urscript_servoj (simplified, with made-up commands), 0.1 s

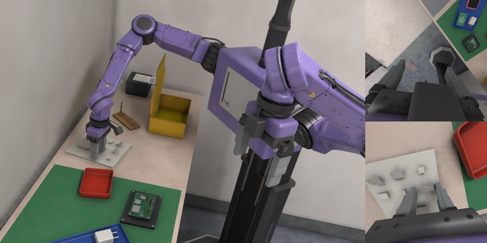R joints 108 47 39 98 83 60 -106, 494 -292 29, 0 0 -100, 75 66 0, 43. L joints 155 65 56 91 49 156 137, 427 403 475, 0 0 -100, 0 -100 0, 94. Torso joints 804. Base. Camera 922 831 918, -49 -70 -51, -86 49 15
right: servoj([1.8855, 0.8230, 0.6735, 1.7054, 1.4564, 1.0514, -1.8515])
right: rq_move(139)
left: servoj([2.7099, 1.1282, 0.9715, 1.5816, 0.8488, 2.7297, 2.3828])
left: rq_move(0)
set_torso([0.804])
set_base([0.000, 0.000, 0.0000])

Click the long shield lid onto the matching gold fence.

right: servoj([1.8756, 0.8202, 0.6747, 1.7003, 1.4553, 1.0432, -1.8485])
set_base([0.000, 0.000, -0.0003])
